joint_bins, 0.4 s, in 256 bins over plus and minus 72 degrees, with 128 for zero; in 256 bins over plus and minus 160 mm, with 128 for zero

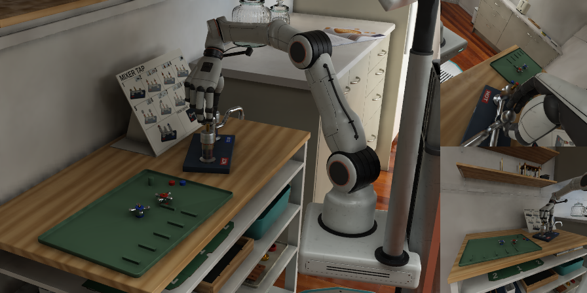R joints 39 27 72 -12 125 -165, 532 -248 140, 1 -1 -100, 13 99 -1, 32, tips 21 40 177, 34 93 178, 9 93 178, -14 57 93, -30 56 84. Torso joints 296. Base. Camera 106 1601 857, 19 -90 -40, -98 -21 1

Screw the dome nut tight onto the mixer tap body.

128 129 127 126 130 125 58 128 129 128 128 127 128 128 127 128 128 128 128 128 128 128 128 128 128 128
